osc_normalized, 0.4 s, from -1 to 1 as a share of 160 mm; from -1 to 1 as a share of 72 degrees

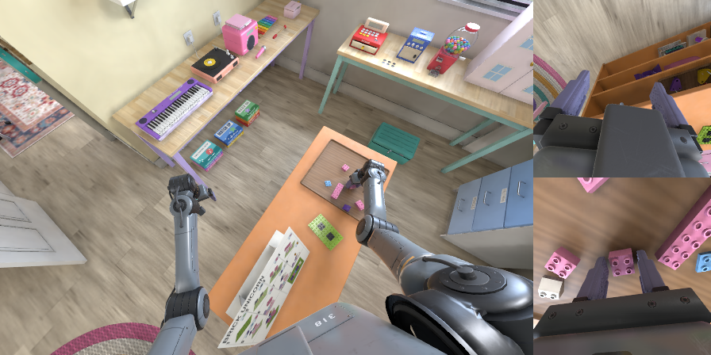R 361 -607 805, 0 0 -100, 31 95 0, 45. L 529 155 959, 0 0 -100, 0 -100 0, 94. Base. Camera 214 -23 1732, 37 -16 -92, -39 -92 0

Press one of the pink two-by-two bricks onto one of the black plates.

[-0.003, 0.001, -0.002, 0.000, 0.000, 0.000, 0.90, 0.000, 0.000, 0.000, 0.000, 0.000, 0.000, -1.00, 0.000, 0.000, 0.000]
